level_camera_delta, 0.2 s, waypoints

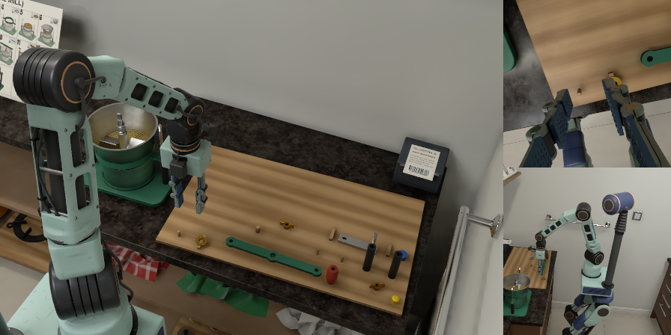R -119 1075 957, 0 100 0, 94 0 -34, 41. Base. Camera 2013, 2 71 71, 100 -2 0

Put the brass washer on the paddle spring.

R520531478500500499500 B500500500
